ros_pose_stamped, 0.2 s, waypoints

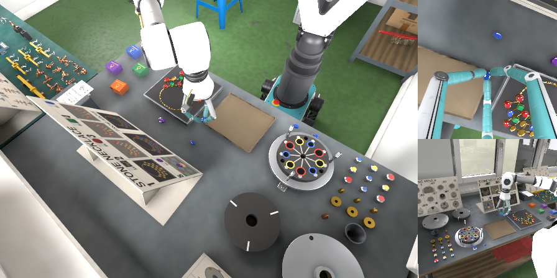R 589 -191 61, 1 0 -100, -29 -96 0, 12, tips 0 -9 199, 10 6 200, -14 8 199. Base. Camera 898 60 668, -37 -29 -88, -51 86 -7
pose: {position: {x: 0.5894, y: -0.1905, z: 0.0612}, orientation: {x: -0.989, y: 0.148, z: -0.003, w: 0.002}}
gripper: {position: 0.0117}
thumb: {thumb_x: 0.0000, thumb_y: -0.0093, thumb_z: 0.1994}
index: {index_x: 0.0102, index_y: 0.0062, index_z: 0.1996}
middle: {middle_x: -0.0136, middle_y: 0.0075, middle_z: 0.1993}
base: {forward: 0.0000, left: 0.0000, turn_left: 0.000}

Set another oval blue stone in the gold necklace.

pose: {position: {x: 0.5324, y: -0.2304, z: 0.0700}, orientation: {x: -0.991, y: 0.131, z: 0.002, w: 0.002}}
gripper: {position: 0.0000}
thumb: {thumb_x: 0.0000, thumb_y: -0.0050, thumb_z: 0.1978}
index: {index_x: 0.0063, index_y: 0.0032, index_z: 0.1977}
middle: {middle_x: -0.0092, middle_y: 0.0046, middle_z: 0.1982}
base: {forward: -0.0001, left: -0.0001, turn_left: 0.000}
